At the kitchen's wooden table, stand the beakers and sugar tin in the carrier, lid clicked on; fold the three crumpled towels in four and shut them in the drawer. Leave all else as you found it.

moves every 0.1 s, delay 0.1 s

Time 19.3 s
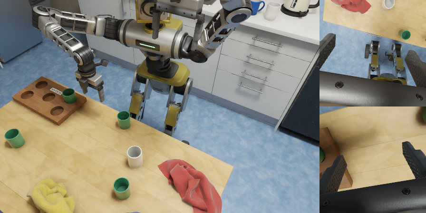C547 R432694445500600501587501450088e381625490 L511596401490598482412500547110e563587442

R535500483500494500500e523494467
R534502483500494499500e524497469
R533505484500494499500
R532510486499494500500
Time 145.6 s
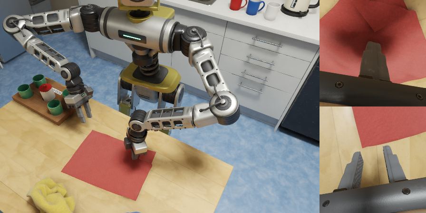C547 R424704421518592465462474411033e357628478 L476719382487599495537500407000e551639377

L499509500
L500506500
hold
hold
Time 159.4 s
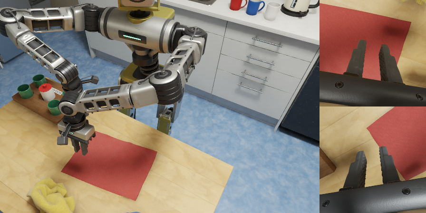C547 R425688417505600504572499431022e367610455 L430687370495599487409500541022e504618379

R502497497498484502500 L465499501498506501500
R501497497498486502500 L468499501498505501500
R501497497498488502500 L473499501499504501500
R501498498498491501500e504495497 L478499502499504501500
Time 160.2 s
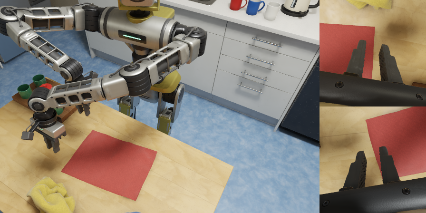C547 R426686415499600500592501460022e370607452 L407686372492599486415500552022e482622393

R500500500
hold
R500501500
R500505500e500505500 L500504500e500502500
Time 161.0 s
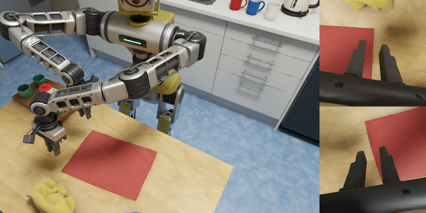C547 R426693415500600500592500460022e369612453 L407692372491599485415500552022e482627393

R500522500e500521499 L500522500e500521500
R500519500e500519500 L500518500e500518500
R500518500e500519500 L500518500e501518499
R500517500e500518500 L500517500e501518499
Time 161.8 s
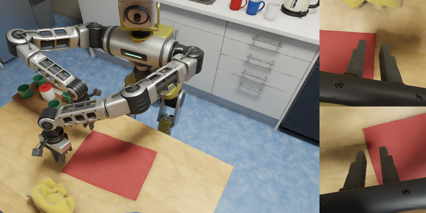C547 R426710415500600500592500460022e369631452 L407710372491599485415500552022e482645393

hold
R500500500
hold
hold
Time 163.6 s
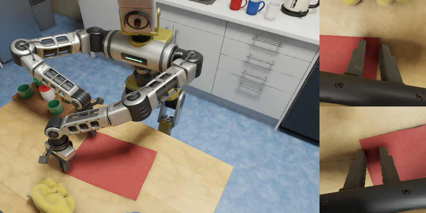C547 R427721416500600500592500460022e370638450 L408721372491598485415500553022e482652393

R500503500 L500501499
R500503500 L500502500
R500503500
R500502500500500500489 L500501500500500500489
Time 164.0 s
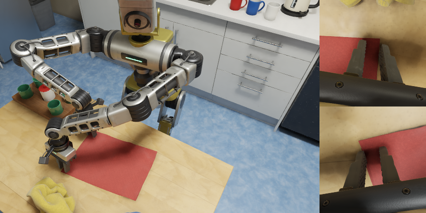C547 R427723416500600500592500460022e370639450 L408721372491598485415500553022e482652393

R500502500
hold
L500501500
R500502500500500500494 L500501500500500500489
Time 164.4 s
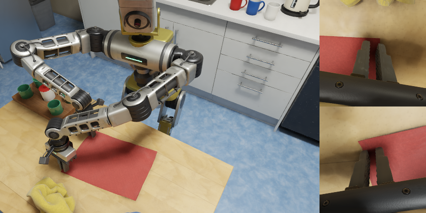C547 R427723415500600500592500460011e370639450 L408722372490598485415500553011e482652393

R500502500500500500494
L500501499
hold
R499503501 L499502500
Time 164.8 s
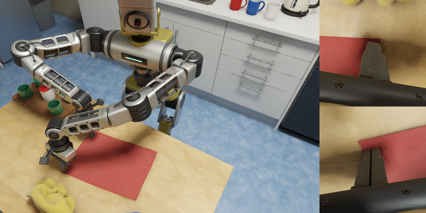C547 R427723415500600500592500460001e370639450 L408722372490598485415500553000e482653393

L499502500
hold
R499502500 L500502500
hold
L500502499
R500503501
hold
L500503500
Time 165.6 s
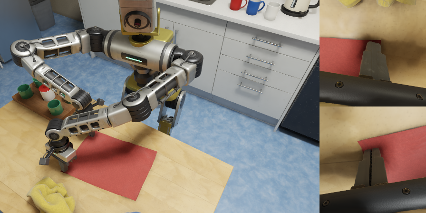C547 R427723415500600500592500460001e370639450 L408723372490598485415500553000e482653393

hold
hold
hold
hold
hold
hold
hold
L500502500
hold
hold
L500503500
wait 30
R499502501500500499540 L500501500500499499540
R499500501500500498540 L500500500500498498540
R499499500500500498540 L499499500499497497534
R500497500499500497519 L499496500498497497500
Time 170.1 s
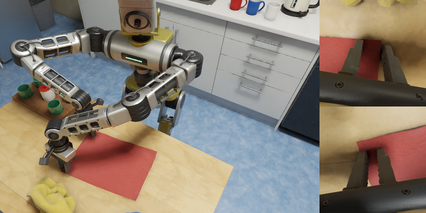C547 R427723416501600499592498460031e369639451 L408723372492599485414501551040e481653394

R500496500499500497500 L500495500498497497500
R500495500499500497500 L500495500499497497500
R499496500499500497500 L501497501499497497500
R498498501 L502498502
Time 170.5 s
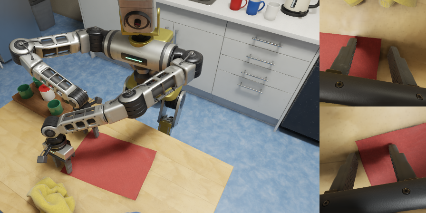C547 R426721416506600498591493460050e367639454 L407721372498598482412506547049e478653398

hold
R500500500
hold
hold
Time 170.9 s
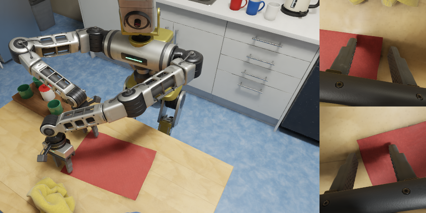C547 R426720416507600497591492460050e367639455 L408720372499598482412508546049e478652397

R500501500 L500501500
R500502500 L500503500
R500503500 L500503500
R500504500 L500503499
R501503500 L500503499
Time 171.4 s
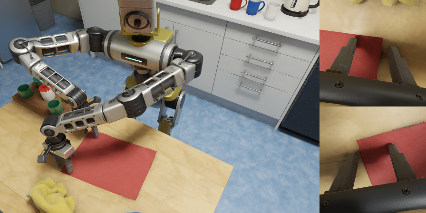C547 R426721416507600497591493460050e367640455 L408721372499598482412508546049e478653397

R501503500
R500503500
R500503500 L500501500
R500503500 L500502499
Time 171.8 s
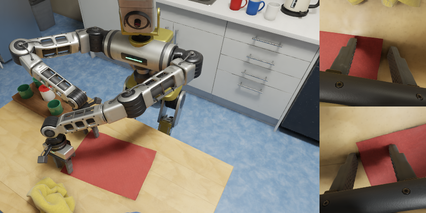C547 R426723416507600498591493460050e367640454 L408722372499598482412508546049e478653398

R500503500
R501503499500500500494 L501501499500500500494
R502503499 L502502499
R504503498500500499494 L503501498500500500494
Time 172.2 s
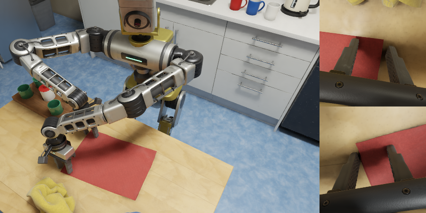C547 R426723416506600498591494460044e367640454 L408723372499598482412508546043e478654397

R505503498 L503501498
R505502498499499499490 L503500498500500500494
R507502497499499498490 L503500498
R506502498500500498495 L504500498500500500493
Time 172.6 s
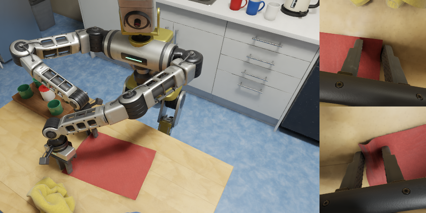C547 R428723415506600497592493460029e368641453 L410723371499598482412508546031e479653396

R505502498500500499500 L503500498
R504502498500500500493 L503500498500500500493
R504502498 L503502498
R504502499500500499495 L503504497500499500494
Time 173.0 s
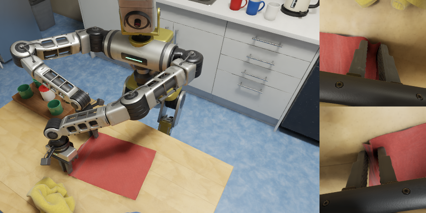C547 R429723414507600497591493460017e369641451 L411723371499598482412508546018e480653395

R504503499 L504504497
R504503500500500500495 L504504497500500500495
R504503499 L504503497
R504503500 L504503497500500499495
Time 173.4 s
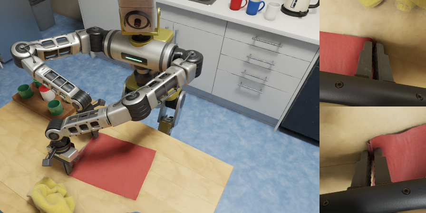C547 R431723414507600497591492460007e369641450 L412723370498598482411507546005e482653393

R504502500 L504503497
L503503497
R502503500 L503502498
hold
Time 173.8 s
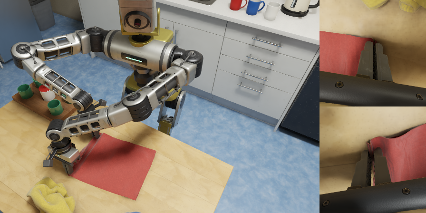C547 R432723413507600497591492460007e370641449 L413723370499598482411508546002e483652393

hold
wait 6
R502499501 L501498498
R503494500 L502494498
R503489500 L503488498
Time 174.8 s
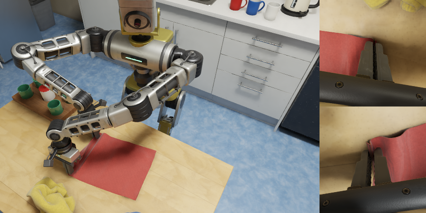C547 R432723413507600497591492460007e370641449 L414722369500598482411508546002e483652392

R503485500 L504485498
R504484499 L504484497
R505484499 L504484497
R504487499501499500500 L503486498500501501500
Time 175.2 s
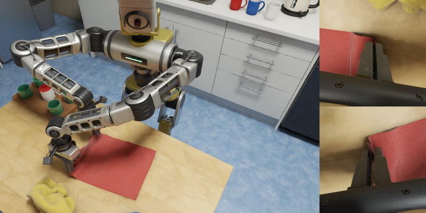C547 R434717412507600497591492460007e371638449 L415717369500598482411508546002e485648390

R503490500 L502490499
R501495500 L501494499499500500500
hold
hold
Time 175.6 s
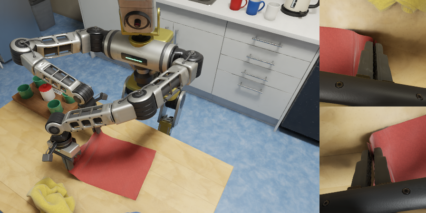C547 R435712412507600497592492461007e372636448 L416712368499598481412508546002e487645389

hold
R502498500 L502498498
R504495499 L503495498
R506491498 L505491497500499501500
R508488497 L507488496
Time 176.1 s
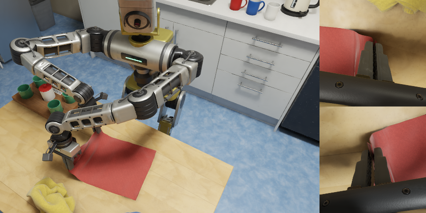C547 R435711412507600497592492461007e372636448 L417711368499598481412508546002e488644388

R510485497500501501500 L510485496501498501500
R511483496 L511483495501497502500
R513482496501500501500e511486492 L512480495
R514480495 L513479495500498502500
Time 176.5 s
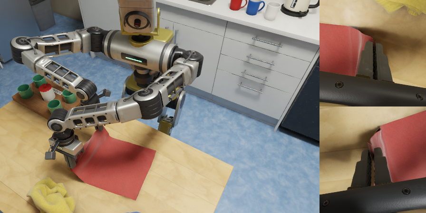C547 R440704410506600497591493460007e376630445 L422704366497598482410505543002e495639384

R515481495 L515480494500497502500
R516483495500500501500 L516482494501497502500
R517485494 L517485493
R519487493501500501500 L520488492501499502500
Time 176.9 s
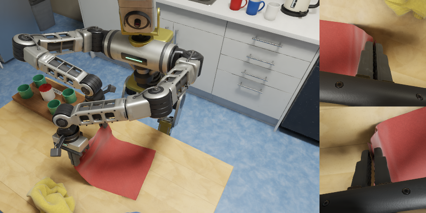C547 R446697408505600498592495460007e380627441 L427697364496598483409503540002e501635382

R521490492501500501500 L521490491501500502500
R522492492 L522492491501500502500
R523494492500500501500 L522494491501500502500
R523496492501500501500 L523495491501500502500
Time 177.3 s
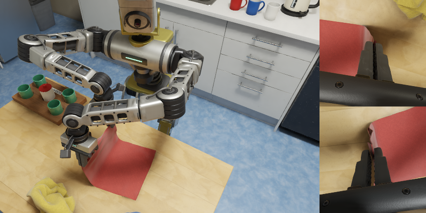C547 R456692404503600499592496460007e391624434 L437692360493599484408500540002e514633377

R523499491501500501500 L523498491501500502500
R523502492501500501500 L522502491500500502500
R523504492500500501500e525499488 L522505491500500502500
R522506492500500501500 L523507491501500502500
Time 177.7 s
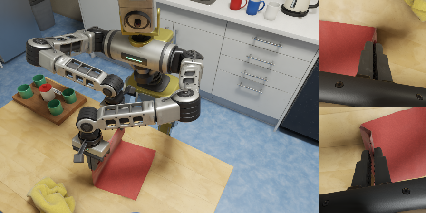C547 R464691400501600500592499460007e399624429 L446691356490598485408497540002e522633376

R522508492500500501500 L522508491501500503500
R522511492501500501500 L521510491
R521512492 L520512491501500502500
R519514493500500501500 L519514492501500502500
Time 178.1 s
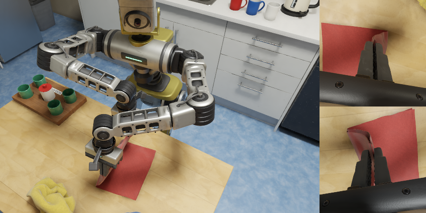C547 R474695396499600500592501460007e410626424 L455695352487598487409494540002e533635375

R518517494500500501500 L518516493501500502500
R517518494500500501500 L517517493501500503500
R516519494501500501500 L516518493
R516519494501500501500 L515519494500500502500
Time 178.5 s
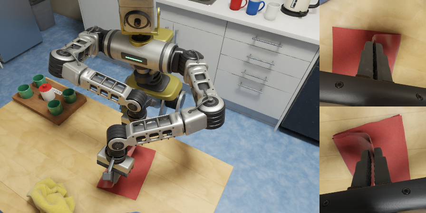C547 R482701393498600501592503460007e419630421 L463701349484598489409490540002e541639374

R514519495500500501500 L513518495501500503500e514507502
R512518496500500502500 L512517495501500504500
R509517497 L509515496501500503500
R508514498501500501500 L507513497501500503500
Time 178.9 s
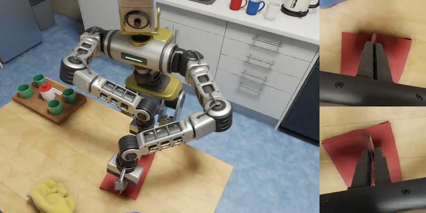C547 R488709391495600502591505460007e427636419 L469709347480598490409486540002e547643375

R505511499 L505510497
R504508499 L504507498
hold
hold
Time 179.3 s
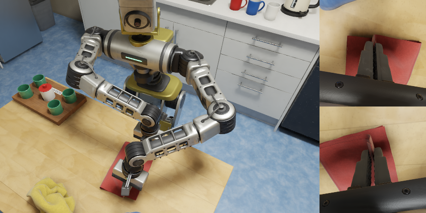C547 R491714390494600503591506460007e431639418 L472714346478597491410483540002e550646376

hold
R500504501 L501503500
R500508501500500501500 L502506500500499501500
R500511501 L503508500
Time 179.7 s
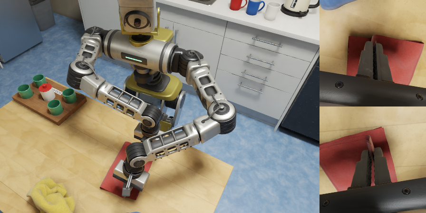C547 R491715390494600503591507460007e432639418 L472715346478597491410483540002e550646376

R500511501 L503509500
R500510501 L503509500
R500509501 L503507500
L502504500
